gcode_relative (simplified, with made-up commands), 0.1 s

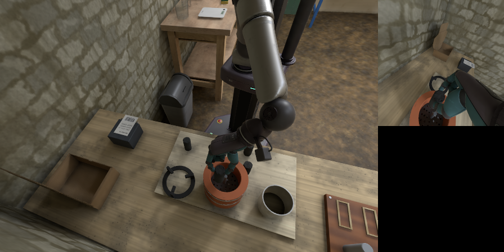R 626 159 1056, 29 11 -95, 35 -94 0, 17, tips 15 24 124, 16 68 125, 6 45 63, -10 43 56, -22 42 51. Camera 832 246 1600, -44 -39 -81, -55 83 -10

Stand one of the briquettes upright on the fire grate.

G91 G1 X-0.2 Y0.7 Z-8.9 A0.0 B0.0 C0.0 S1.6
